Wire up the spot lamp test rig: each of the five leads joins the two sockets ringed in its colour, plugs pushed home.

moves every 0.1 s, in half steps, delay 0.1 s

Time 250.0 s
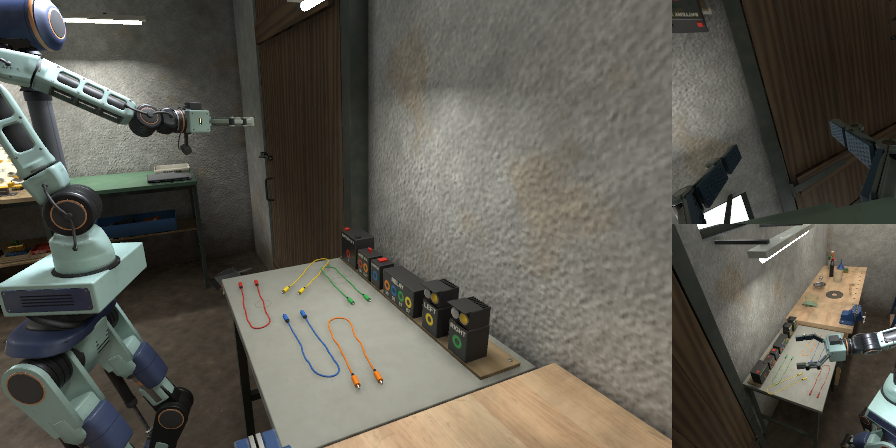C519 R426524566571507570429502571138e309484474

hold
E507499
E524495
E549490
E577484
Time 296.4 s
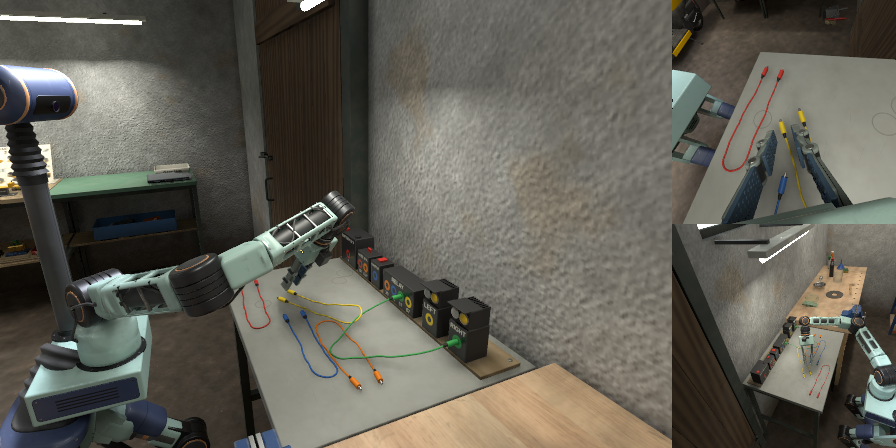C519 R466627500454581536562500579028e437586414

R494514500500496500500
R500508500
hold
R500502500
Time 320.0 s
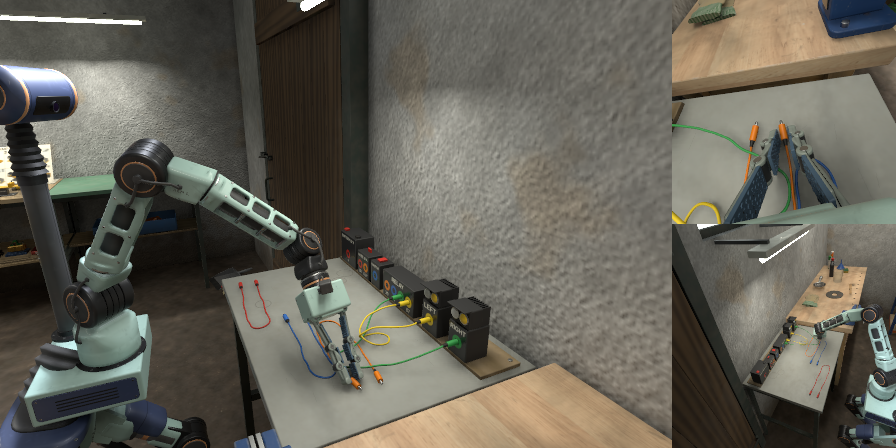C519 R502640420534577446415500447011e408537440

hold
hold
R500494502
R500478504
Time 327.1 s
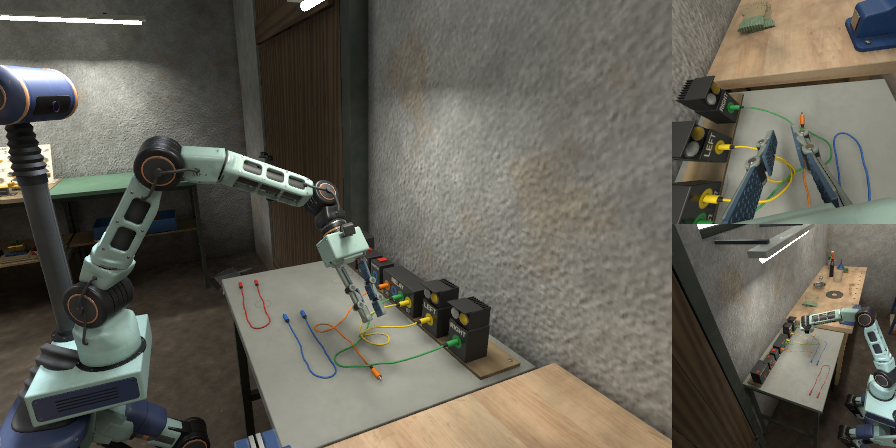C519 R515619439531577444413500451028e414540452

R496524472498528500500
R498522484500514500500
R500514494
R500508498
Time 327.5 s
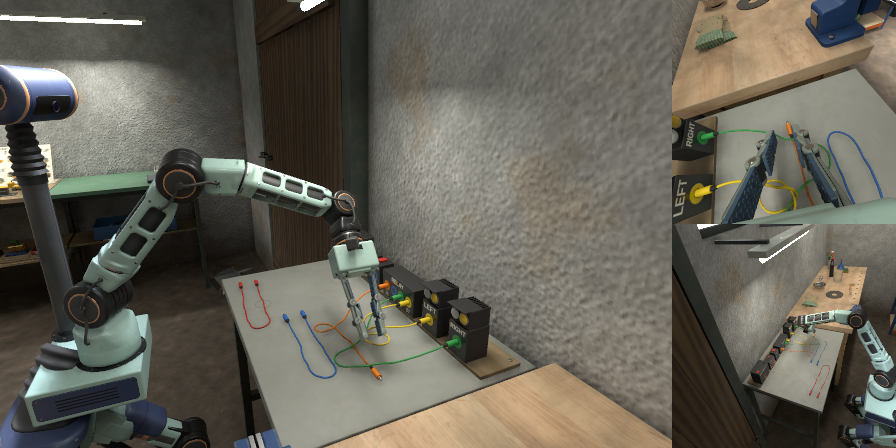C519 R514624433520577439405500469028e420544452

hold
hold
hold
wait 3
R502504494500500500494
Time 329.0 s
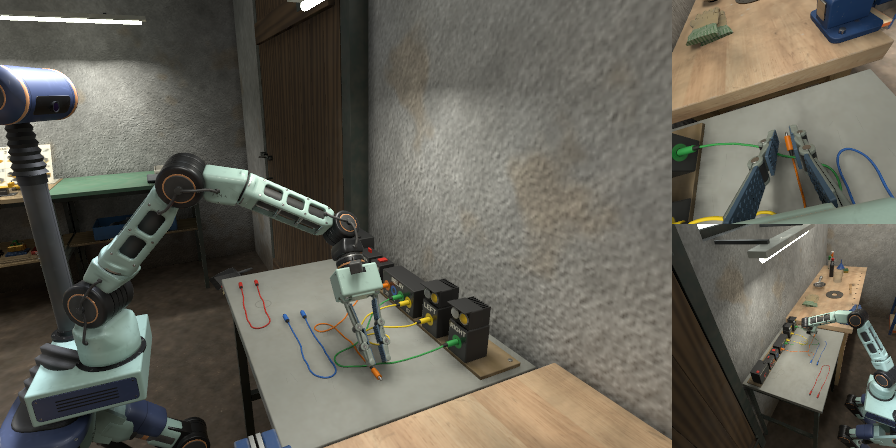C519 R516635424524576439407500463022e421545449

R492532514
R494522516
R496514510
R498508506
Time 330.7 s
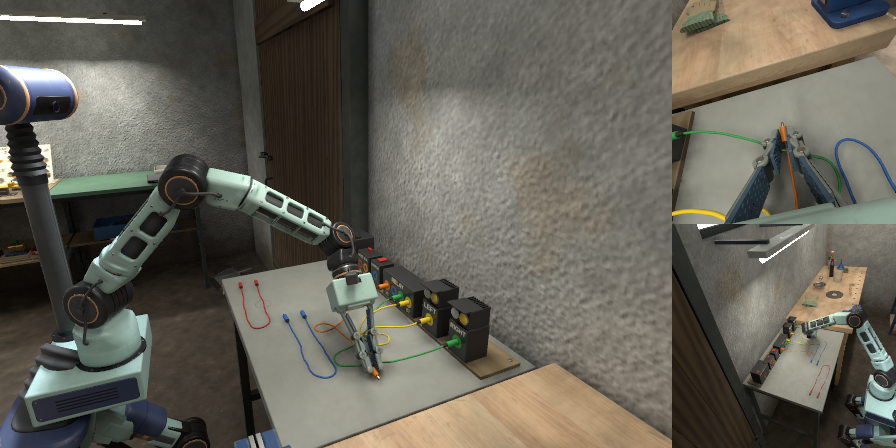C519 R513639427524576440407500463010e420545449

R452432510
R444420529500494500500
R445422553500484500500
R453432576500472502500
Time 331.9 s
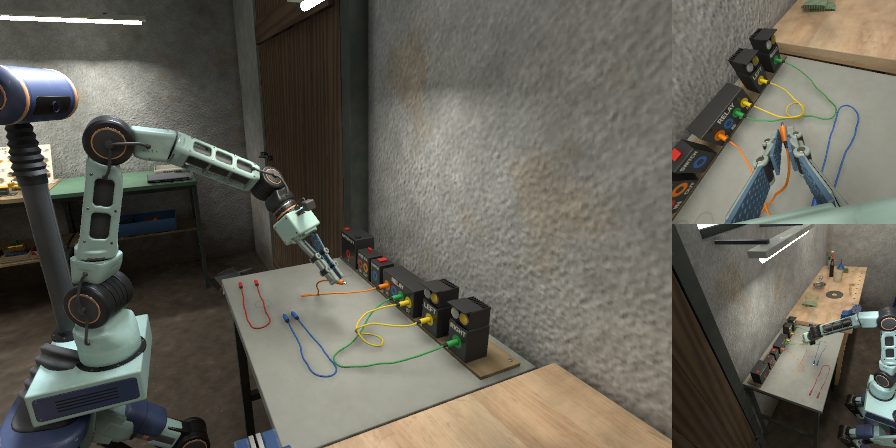C519 R495611481560576475462500408010e382525459

R509506620500444500500e508502496
R513512616500444500500
R519518612502444500500
R521522612502444500500
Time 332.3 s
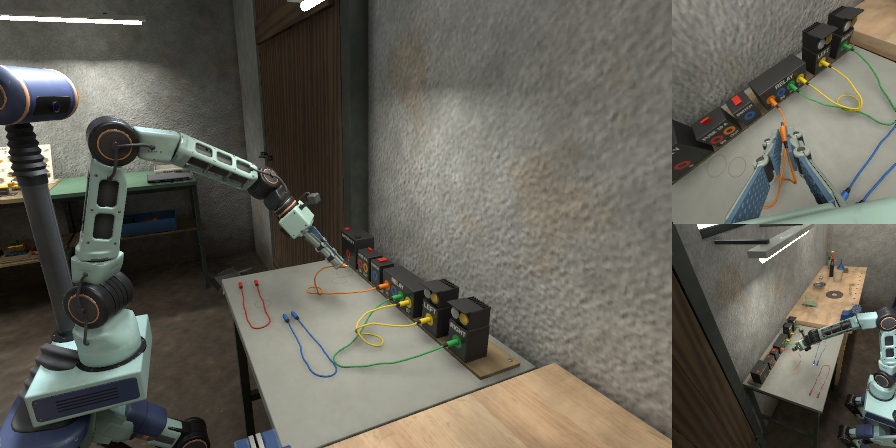C519 R497614507565576501503499400010e386526458

R525526602502448500500
R525528582502458500500
R525528556500470500500
R522524536500480500500
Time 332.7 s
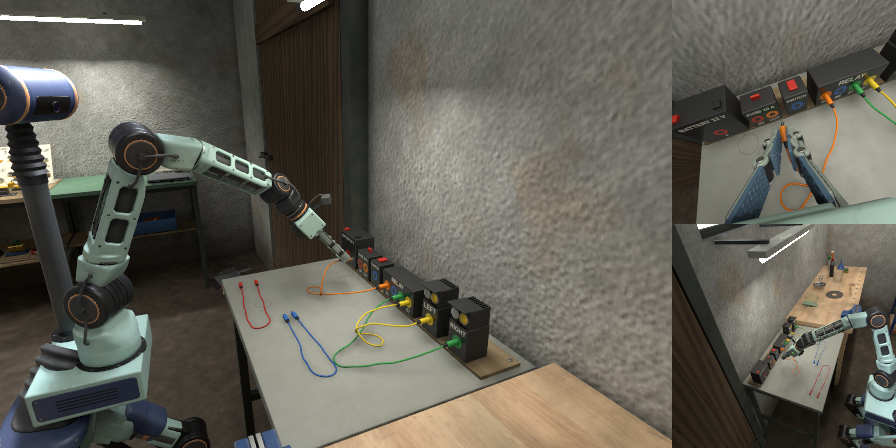C519 R502619525561576522535499406010e399531457

R516516518
R510510508502498500500
hold
R502502500
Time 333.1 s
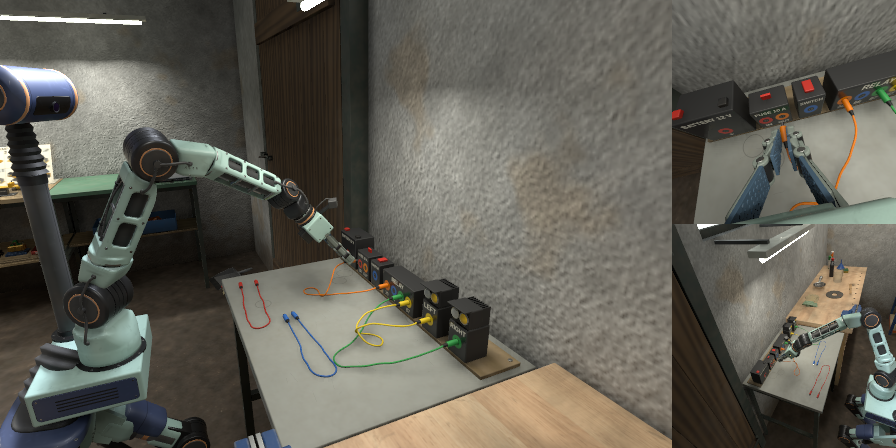C519 R505622528560576525539500408010e403533457

hold
hold
hold
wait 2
R502518500e512506500
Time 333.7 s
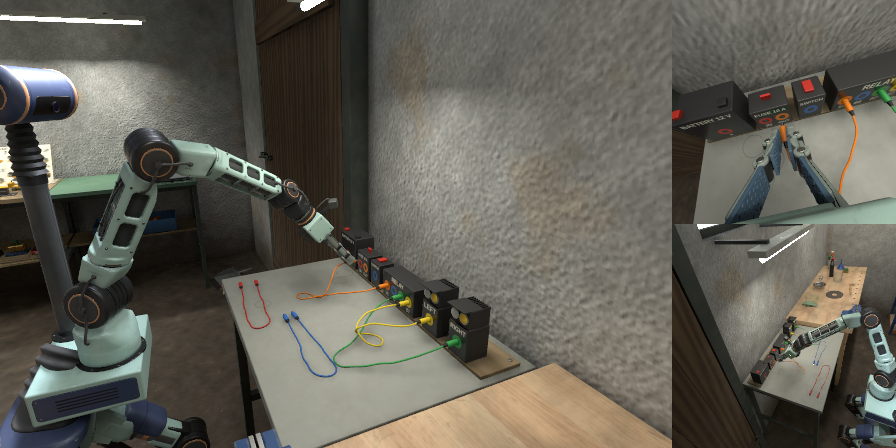C519 R505622528560576525538500408010e403533457

R506536502e520510506
R516540506e526514510
R522528510500500498500e528516510
R524514510e524516508
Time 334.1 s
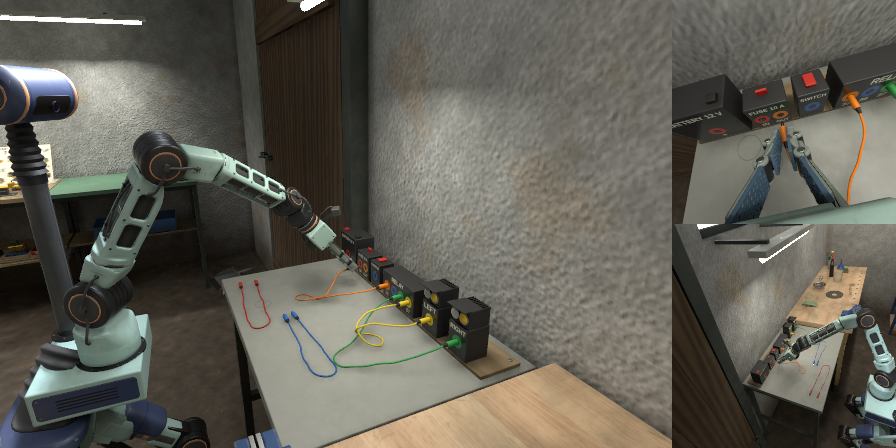C519 R508629529560576525538500408010e409536458

R524504506
R520498508
R520498508
R524496510
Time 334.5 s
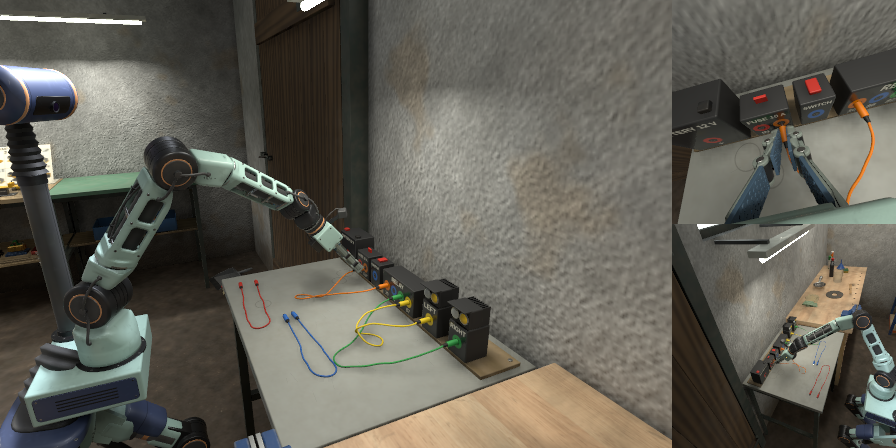C519 R512630531559577524538500408010e413539459

R528496510
R530494510
R526494508
R524496508
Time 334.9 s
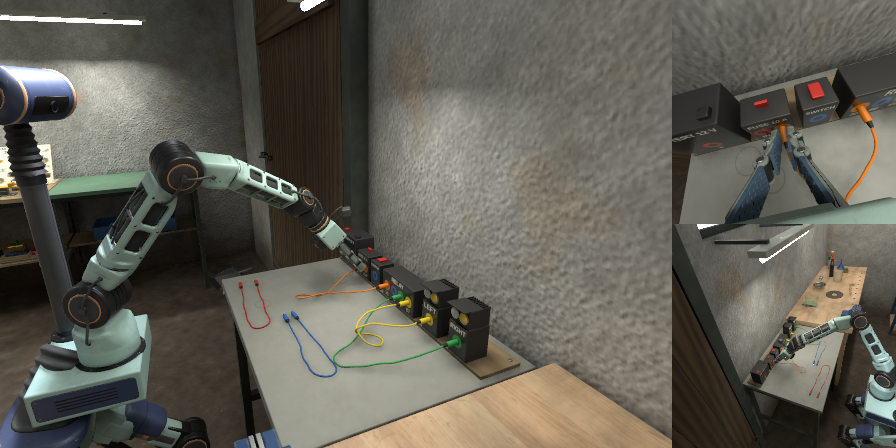C519 R513630532558578523538499408010e415541459

R520498506
R508500502
R498500498
R496498498
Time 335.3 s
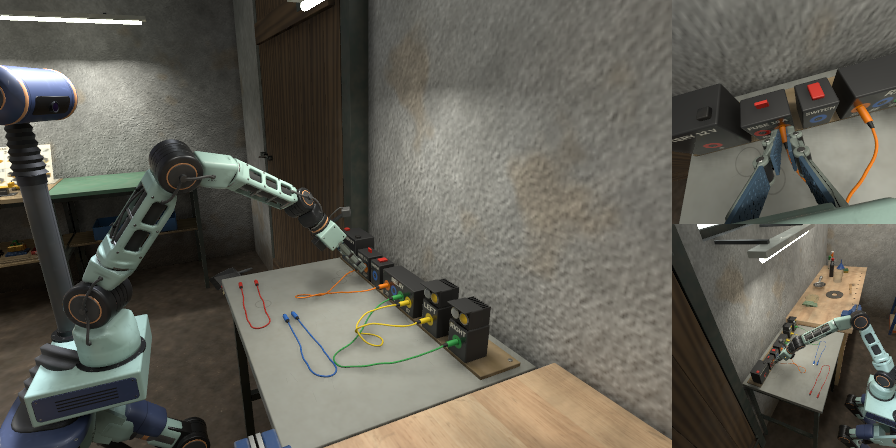C519 R513630532560576525538500408010e413539459

R496498498
hold
hold
R500500500
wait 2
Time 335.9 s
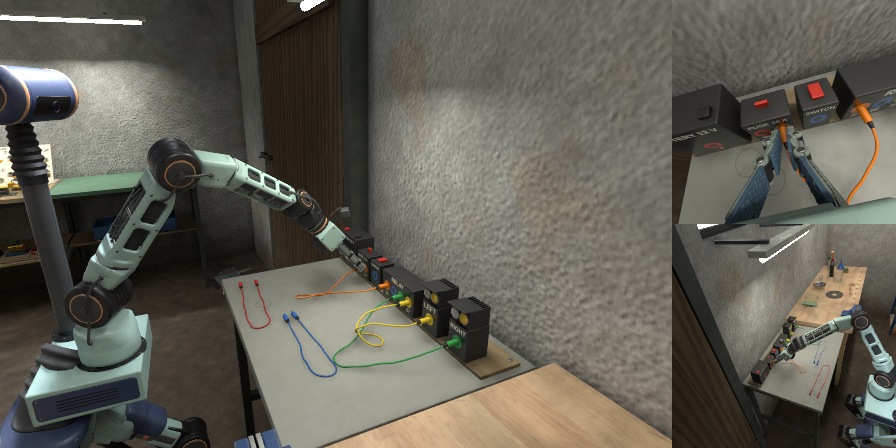C519 R513630532560576525538500408010e413539460

hold
R498500500500500500517
hold
hold
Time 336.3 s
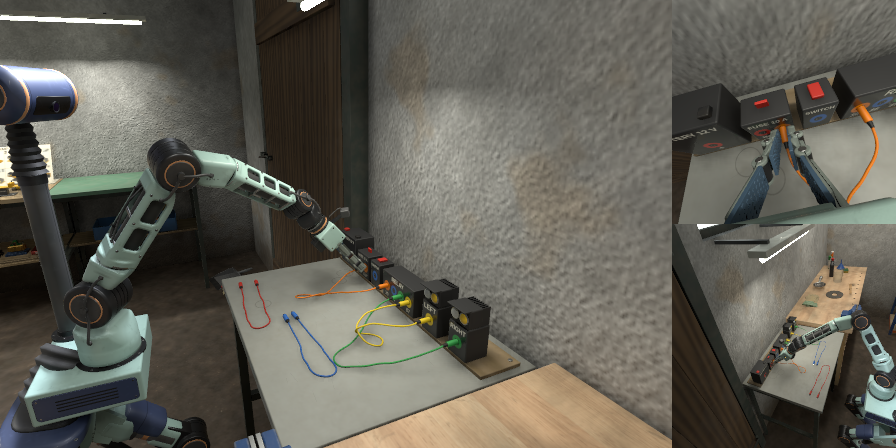C519 R513630532560576525538500408023e413539460

hold
R498494498
R488478492
R476464478500494502500
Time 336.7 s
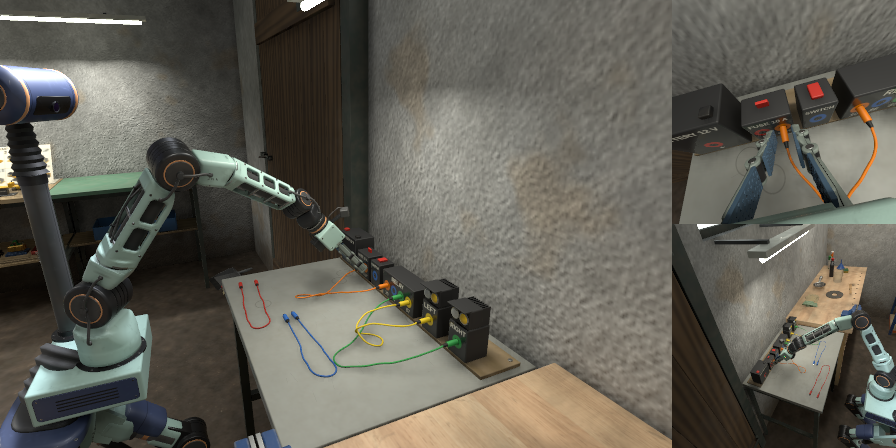C519 R512628531560576525538500408027e411538459

R460452456498478504500e455472444
R451452436496464506500e447474421
R449460432494456510500e463490410
R453476432490450514500e485508408
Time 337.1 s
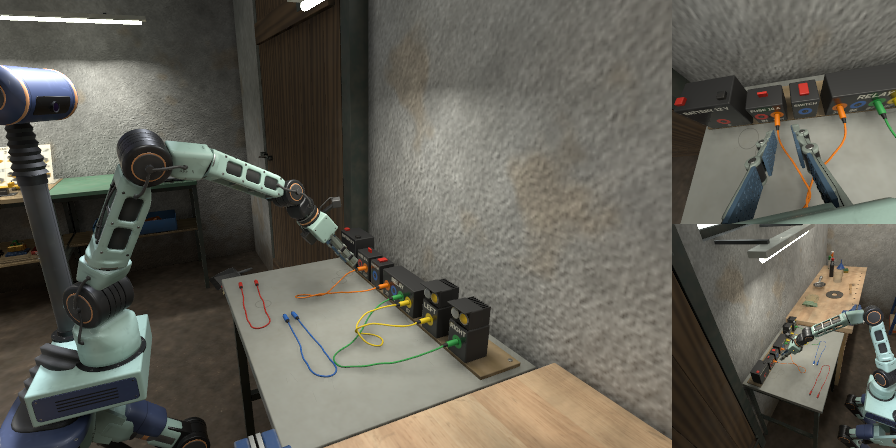C519 R502618519550579535558499419028e402533444

R451484430488442516500e501522406
R445488421484434516500
R445492413486428512500
R445500413494426506500
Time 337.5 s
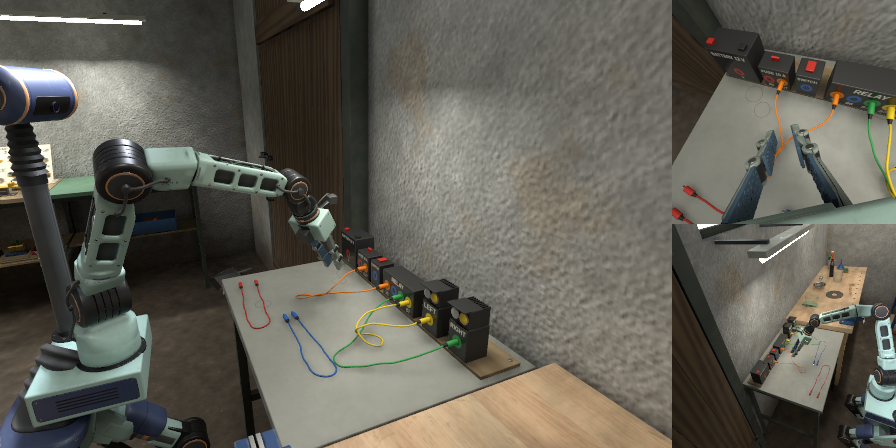C519 R491615502524587543589499454027e402539424

R447506413504426502500
R449510416512426500500
R453516422516430500500
R457524428516434502500
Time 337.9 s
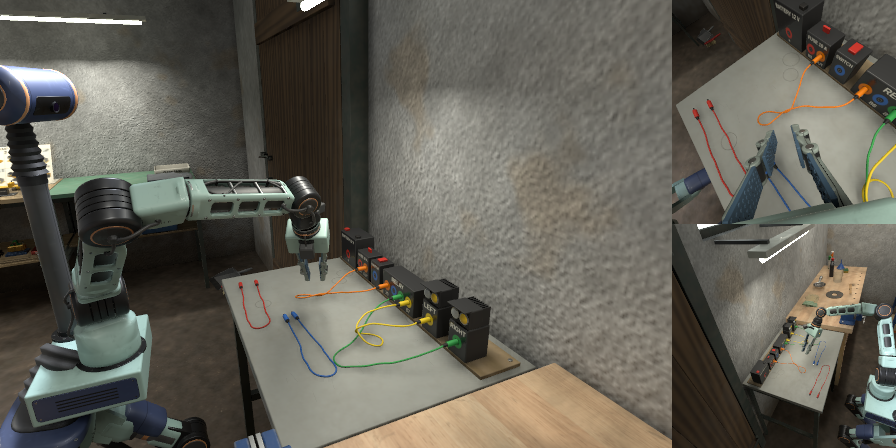C519 R480617485498584554600499505028e405554403

R465528442512442504500e538580454
R474528460506454504500e538560478
R482526476502468502500
R490522486500484502500
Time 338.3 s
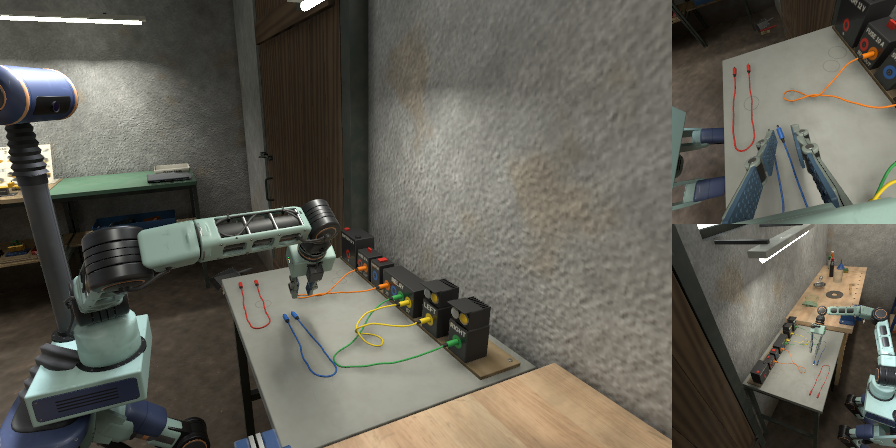C519 R474622475478580555592499539027e411567396

R498516492498494500500
R500510498
hold
hold
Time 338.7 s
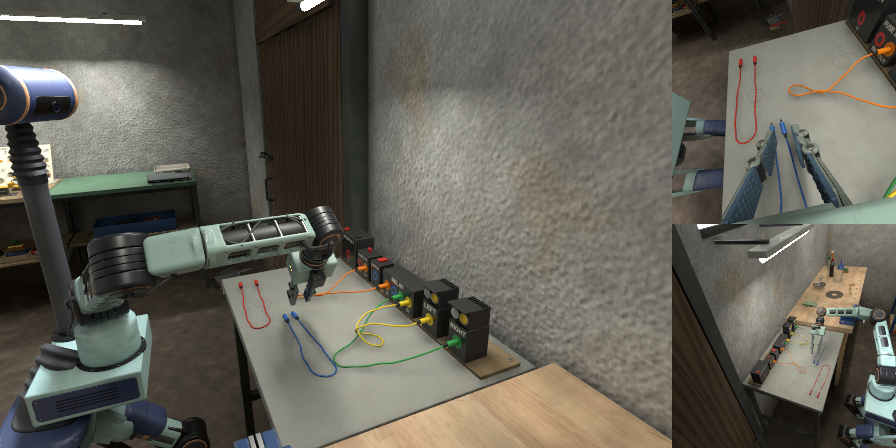C519 R474625474476581554591499541027e412568396

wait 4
R498508504500500500494
R496520508500498500500
R494534516500494502500
R492544520500490502500
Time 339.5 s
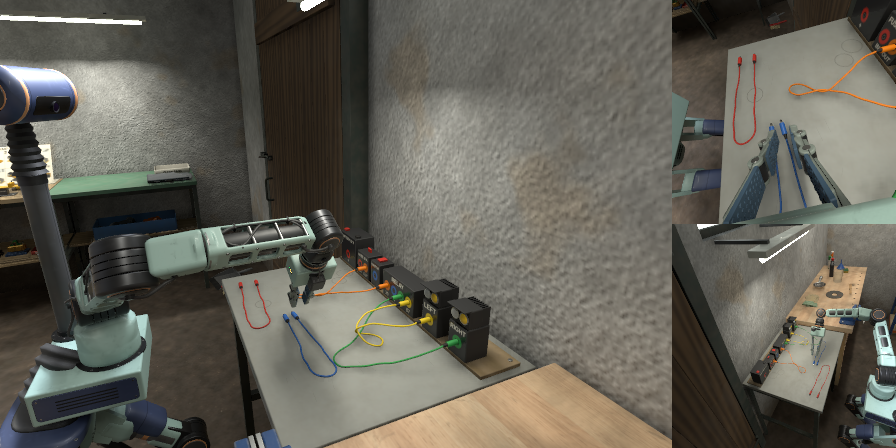C519 R473629476474580554590500543021e414570396

R492548518500490500500
R492546516500494500500
R494536512
R498524506
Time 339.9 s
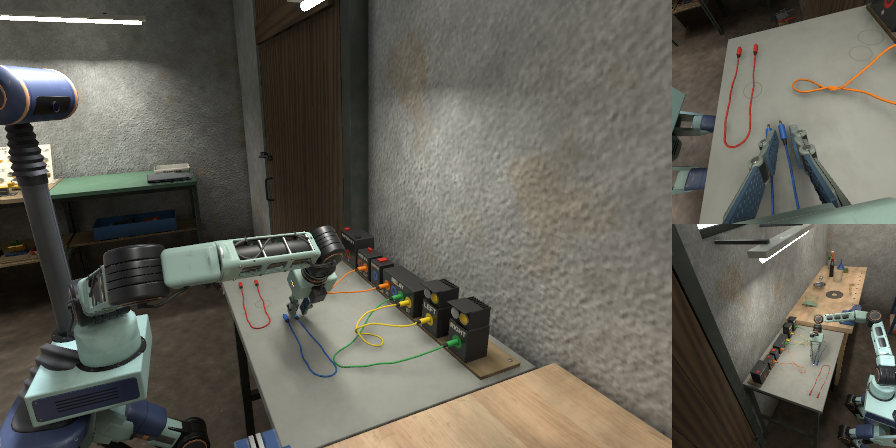C519 R471638480471580552588500548021e417574397

R500512500
R500506500
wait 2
R500506500500500500490
R500506500500500500490
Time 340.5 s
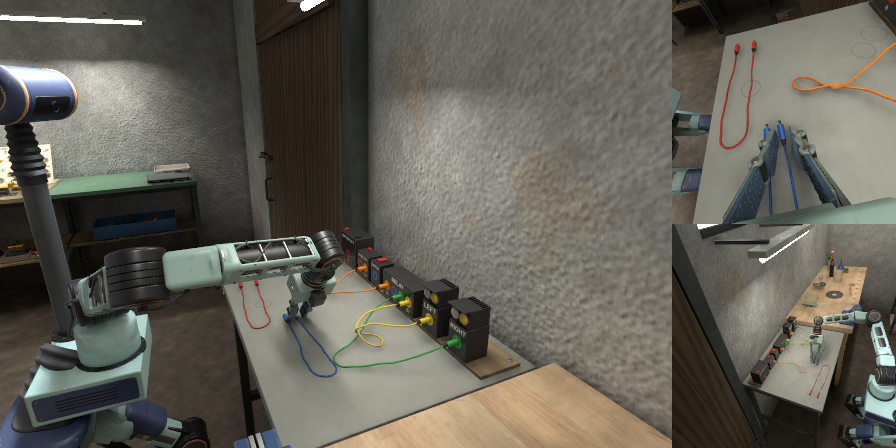C519 R471639480472580552588500548021e417574396

R500506500500500500490
R500506502500500500485
R500504500
hold
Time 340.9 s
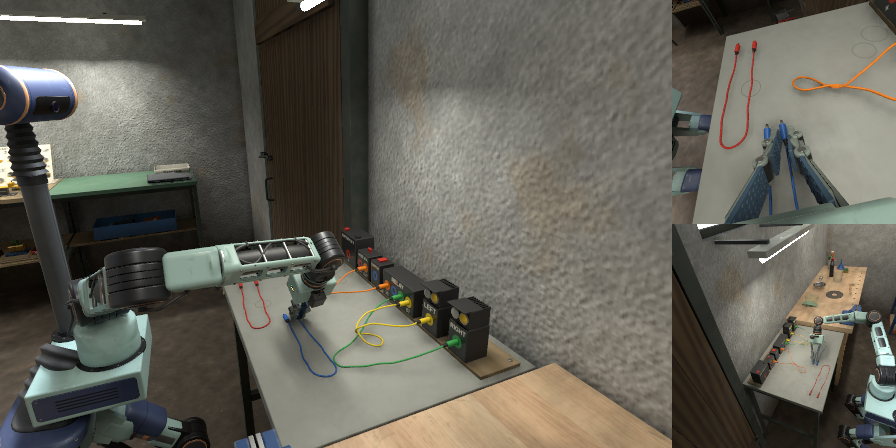C519 R471640480471580553588500548011e417574396

hold
hold
R504496498
R508482490
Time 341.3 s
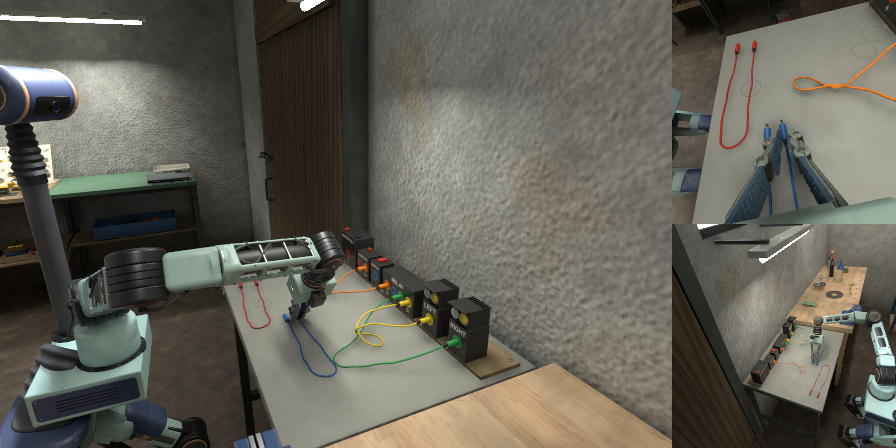C519 R471640480471580553588500548010e417574396

R518456482500502500500
R534430474500508500500e500484510
R550422478500524500500e496476512
R562430491500546500500e480464508
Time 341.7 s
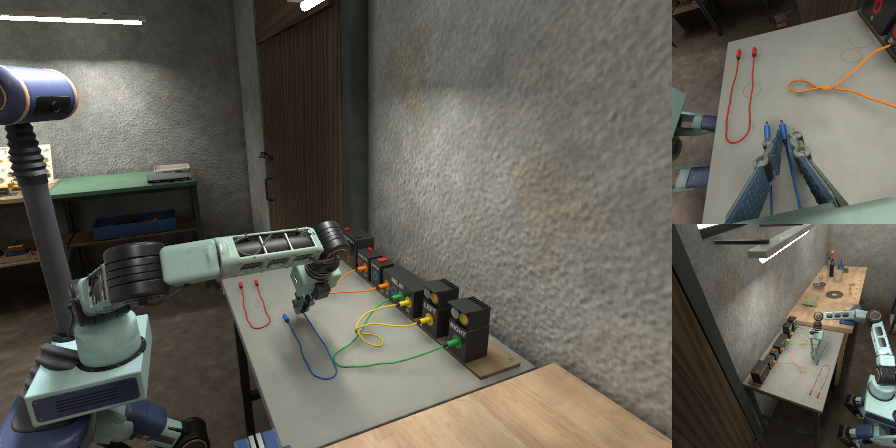C519 R477629475474580554590500543010e416570398

R566448501500562500500e466456504
R562466509500568500500e460454504
R560478513500570500500
R558486517500570498500
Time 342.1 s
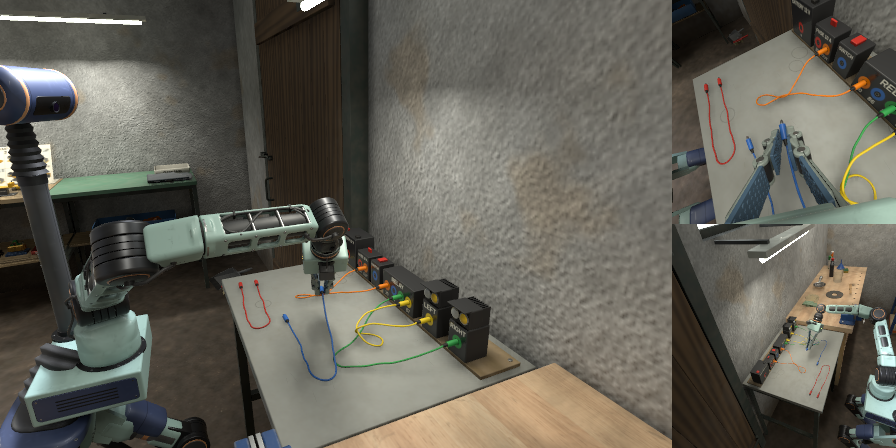C519 R491618476500580559600501499010e409560400

R556492521500568498500
R554498521500568500500
R554502523500568500500
R554506525498568498500
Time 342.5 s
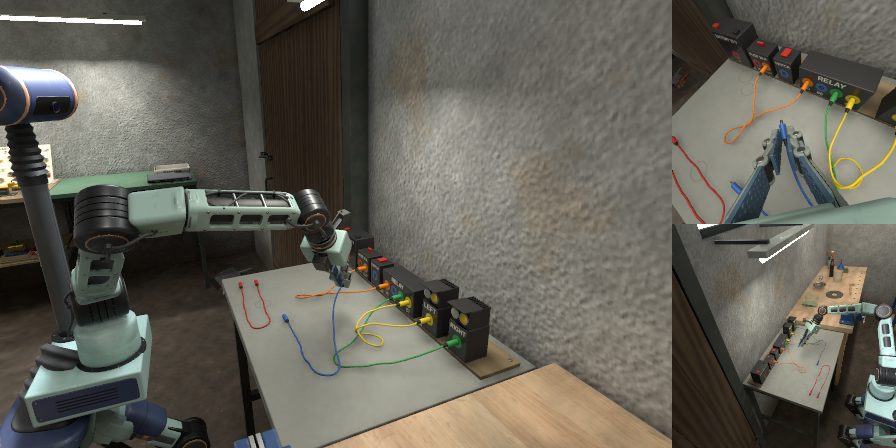C519 R503617480529581552586501450010e403547411

R554510525498566498500
R552512524498564500500
R546510520500554500500
R538508518500540498500
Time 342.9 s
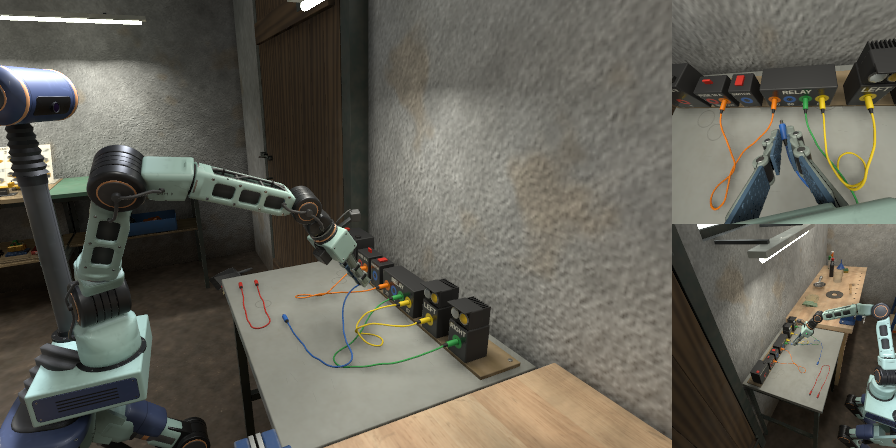C519 R514619486549581532554501416010e403536432

R528510512498528498500
R520510510498514498500
R512506506
R506504502500500500500
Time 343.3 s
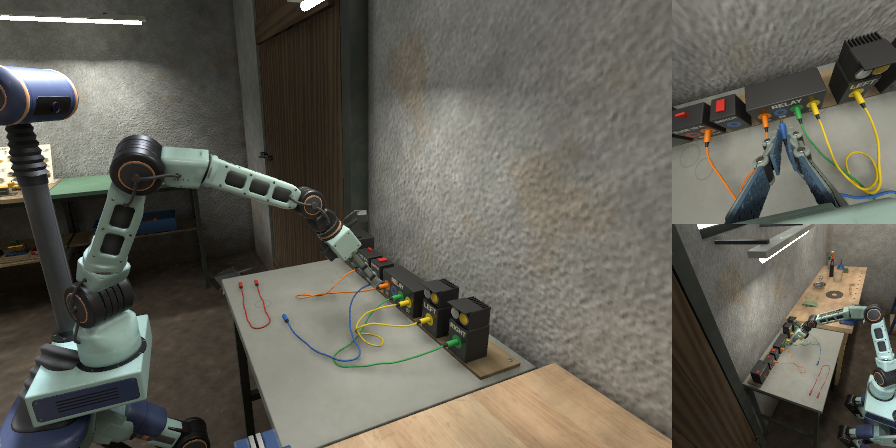C519 R520621489555580523538500408010e405536440

hold
hold
hold
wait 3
R502512502
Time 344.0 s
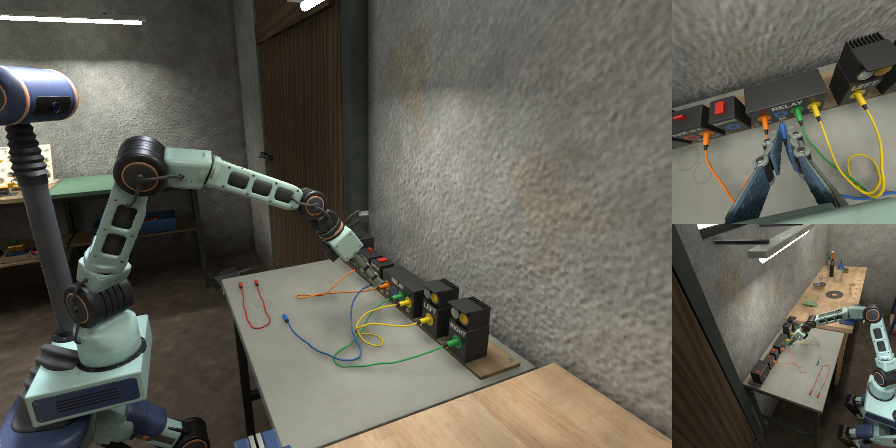C519 R520621488555580523539500408010e406536440

R504524504
R506532504
R508530504
R512522506
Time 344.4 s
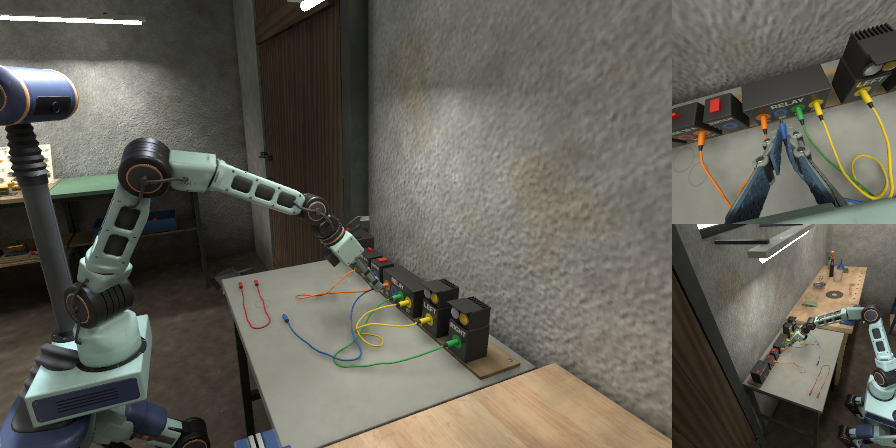C519 R522627489555580523538500408010e409538441

R518514508
R520508508
R520502510
R520498508
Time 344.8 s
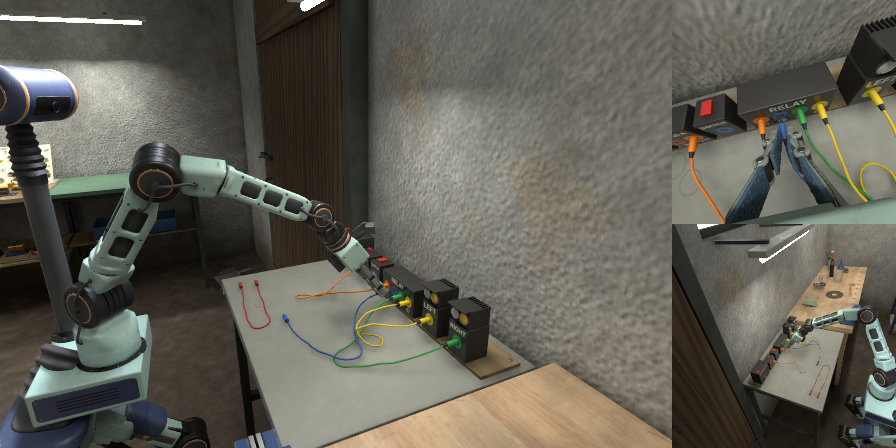C519 R525629491555581523539500408010e413540442

R520498508
R524496510
R526496514
R524494514e514510500
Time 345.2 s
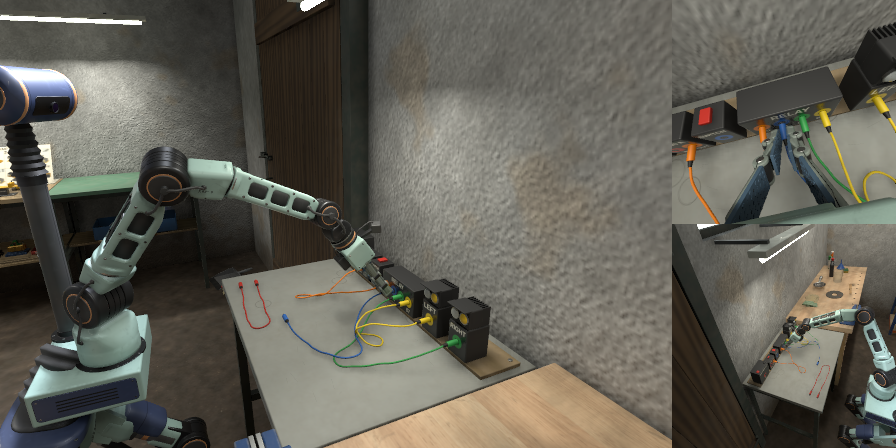C519 R529629492553582522538500408011e416543443

R524492512
R524494512
R520496512
R510498506
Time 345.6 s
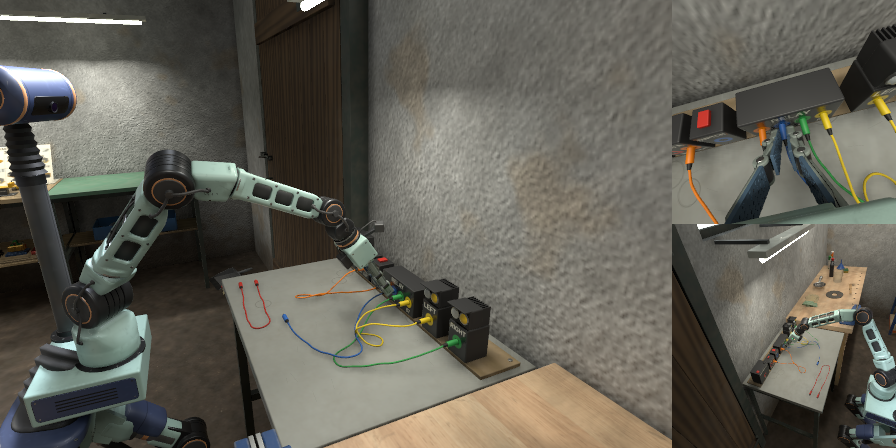C519 R529629492552583521538500408010e417543443

R500496500
R498496500
hold
hold
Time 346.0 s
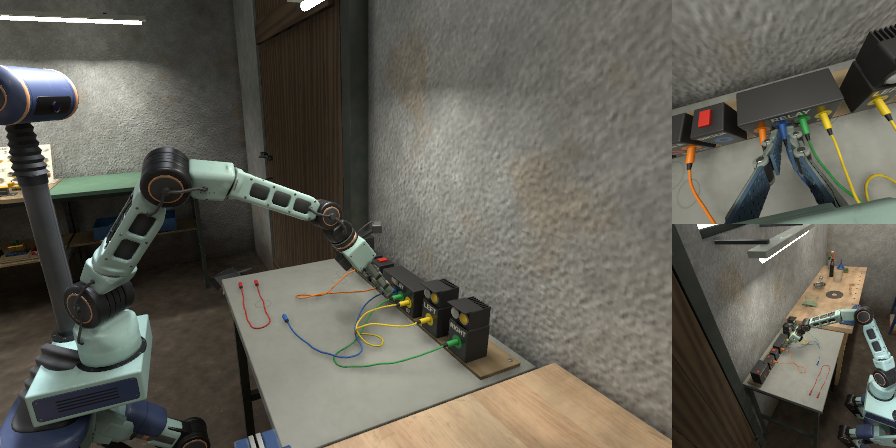C519 R529629492554581523538500408010e415542442

R500496502500500500517
hold
hold
hold
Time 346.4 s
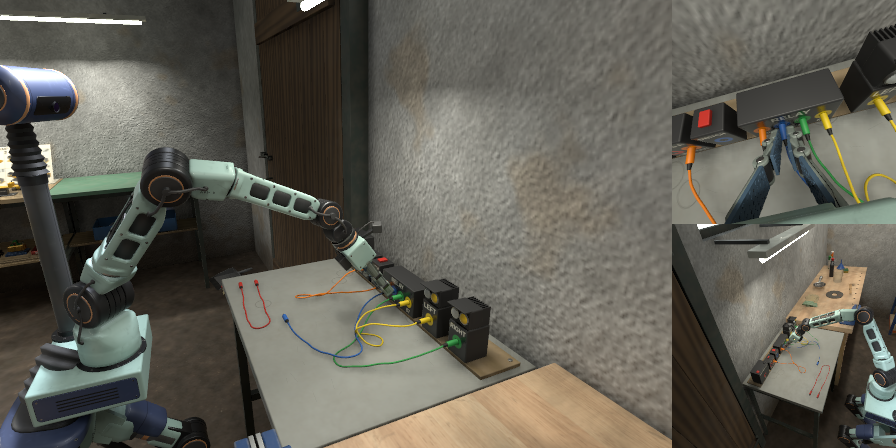C519 R529629492554581522538500408010e416542442

hold
R498498500
hold
hold
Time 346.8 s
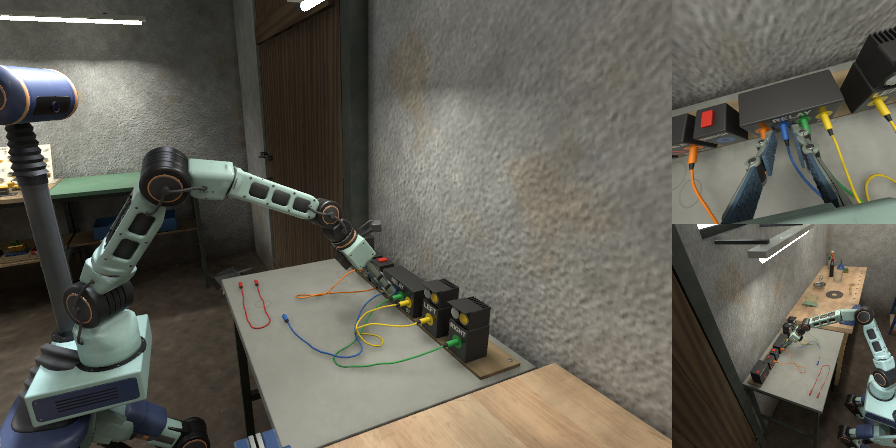C519 R528629492555581523538500408028e415542442

R496492498
R488476496
R472450490500494500500
R452424484500486500500
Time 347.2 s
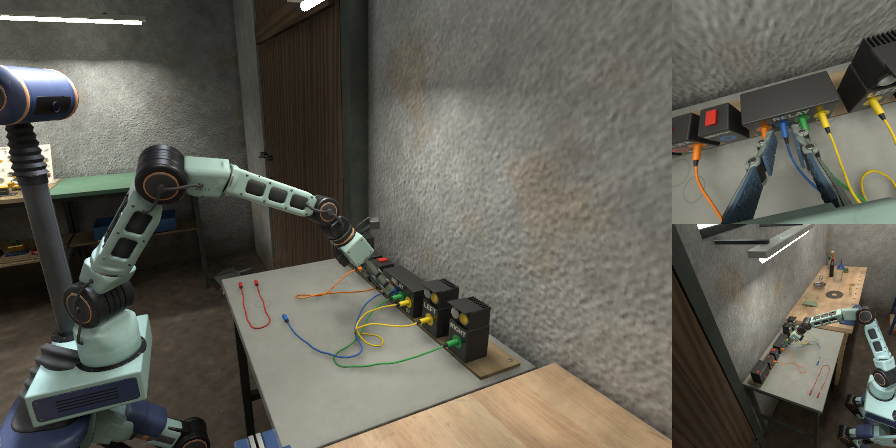C519 R525624491554581523540500408028e411539441

R432408475500472500500
R418408473500454500500e427478437
R406422471500440502500
R400442471502430502500
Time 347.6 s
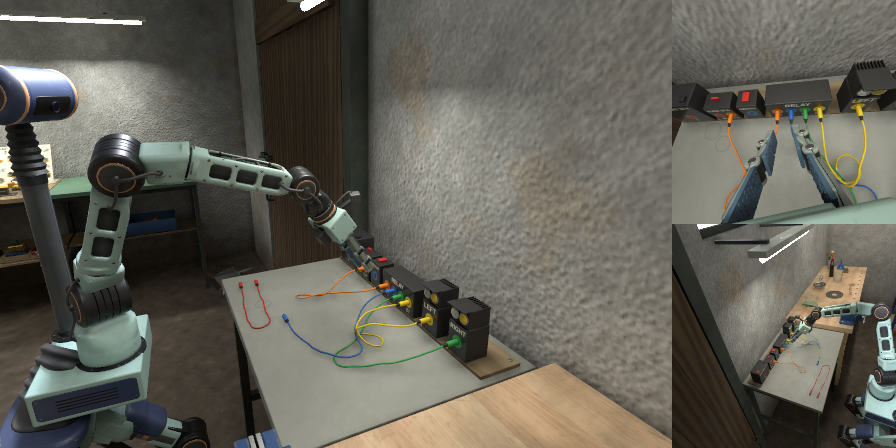C519 R508605486545581538566499424028e396534428

R394468469502424502500
R394498467502422502500
R398532471500422502500
R402562469500424502500
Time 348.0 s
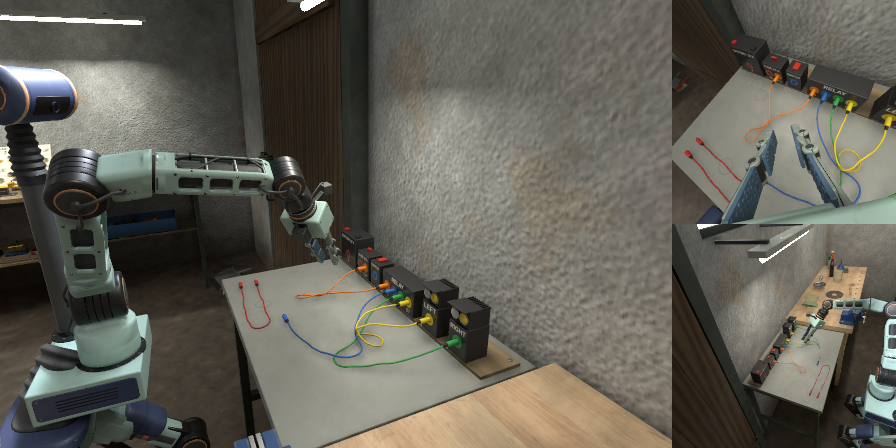C519 R486603479517581556596499472028e391542409

R410580473500428502500e529572424
R422590477500434502500e537572438
R442584481500448502500
R460568490500462502500
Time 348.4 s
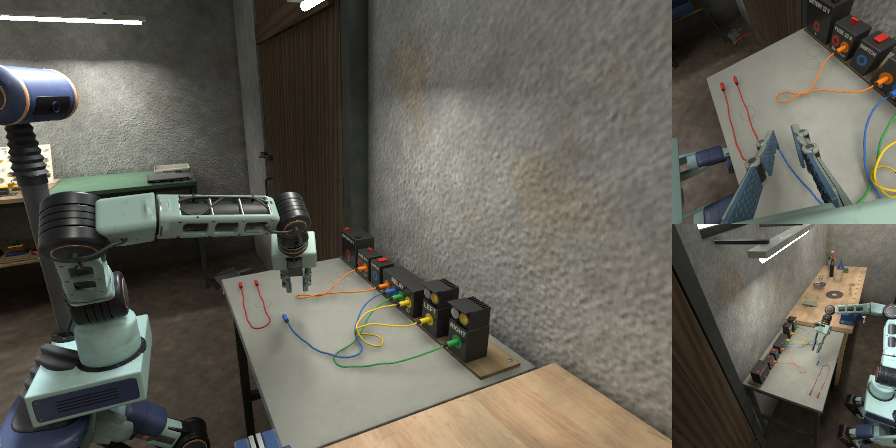C519 R469621474490581558598499518028e397555396

R476552494500474502500
R488534496
R494518498498496500500
R498510498
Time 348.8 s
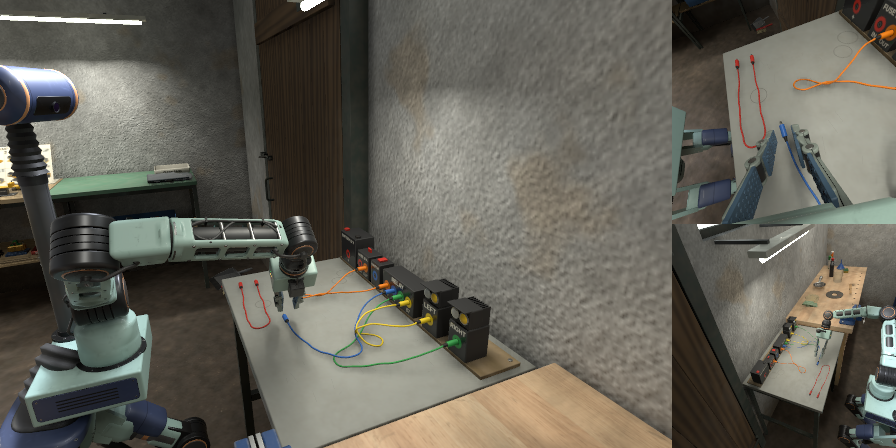C519 R466629473483581556595500530028e400560394

R500504500500500500500
hold
hold
hold
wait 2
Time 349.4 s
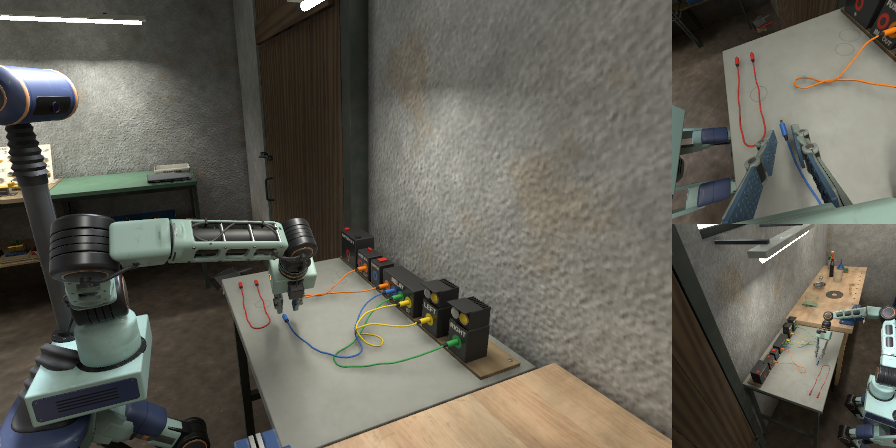C519 R466630473483581556595500530028e400560394

R498510504500498500500
R496520510500494500500
R494534514500492500500
R494542516498490500500
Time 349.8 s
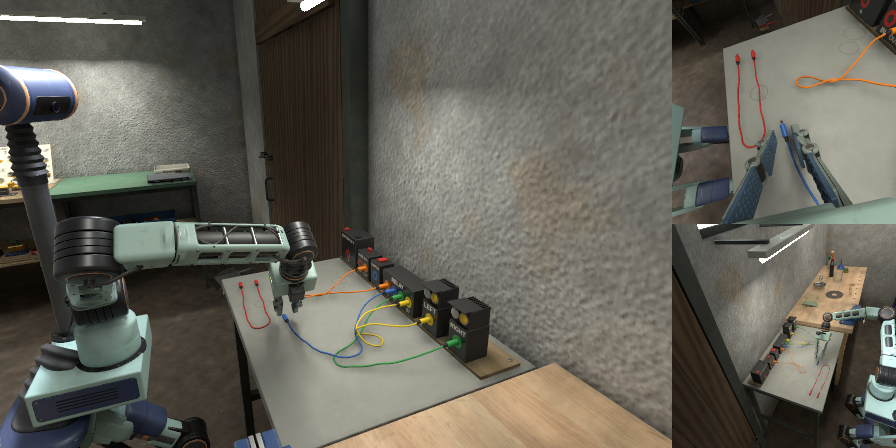C519 R465634474480581556594500533028e402562394

R496536512
R498526508500498500500
R498514502
R500506500
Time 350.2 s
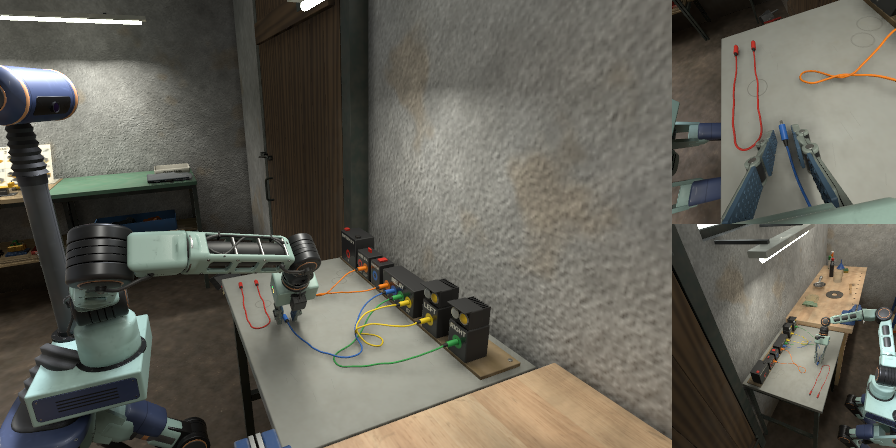C519 R464639476479581555593500536028e405564394

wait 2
R500506500500500500490
R500506500500500500490
R500506500500500500490
R500506500500500500491
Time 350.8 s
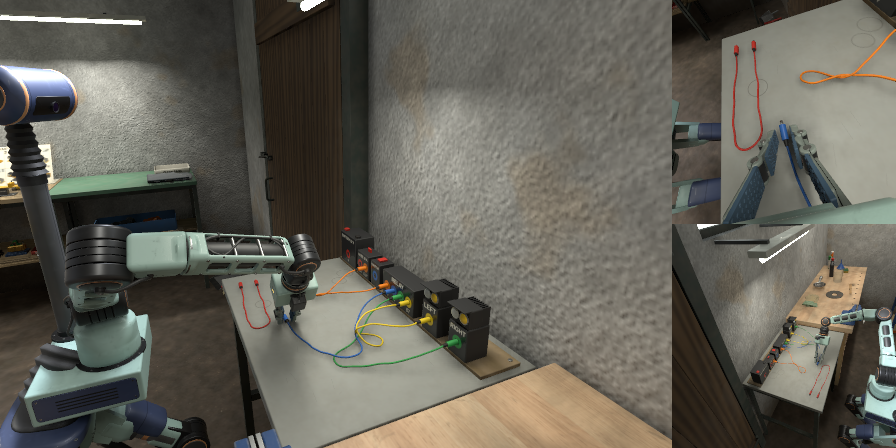C519 R464640476479581555593500536017e405564394

R500504500498500500491
R500504500498500500494
R500504500500500500494
R502504500500500500494
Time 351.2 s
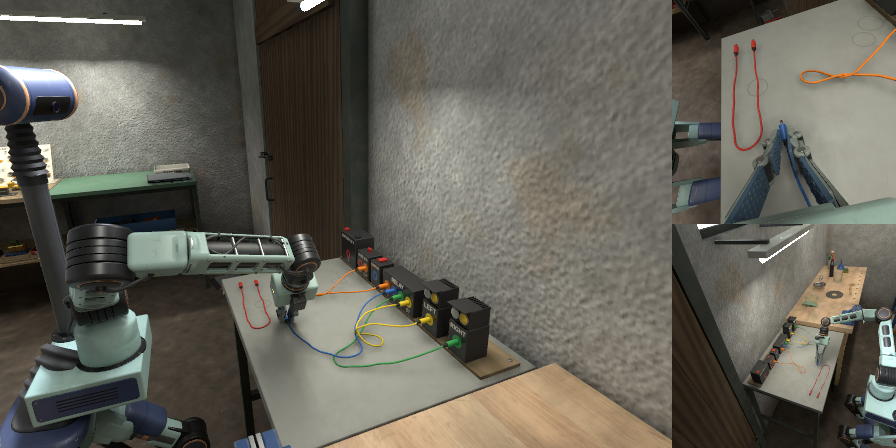C519 R464640476478581555593500536011e405564394

R502496496
R506484490
R514456486
R526428484500502500500
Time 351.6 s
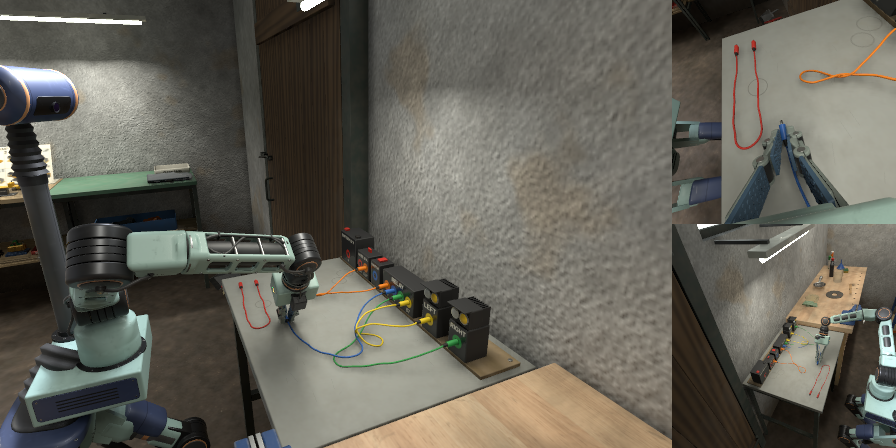C519 R465637475478581554593500536010e404563395

R540418496500518500500
R554426519500542500500
R558442537500558500500
R558460549500564500500
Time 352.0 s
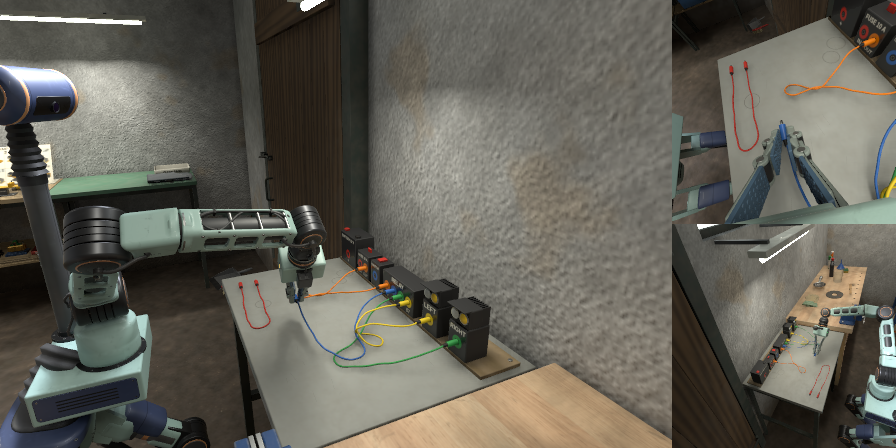C519 R475621476490581557599500516010e401554401

R555476555502564498500
R555486559502564498500
R553492561500566498500
R553498565500566500500
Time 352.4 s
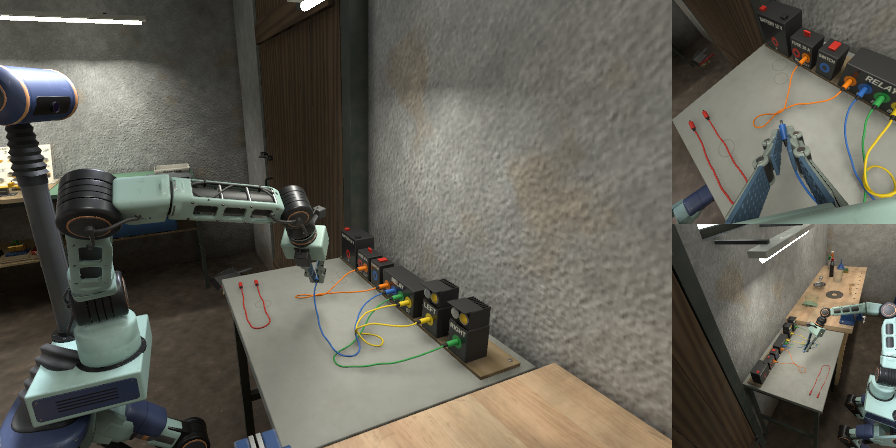C519 R487616488518581556595501469010e396541414

R553504565500566500500
R553510561498564498500e497454614
R551512558498562498500e505468608
R549512556500556498500e515484596
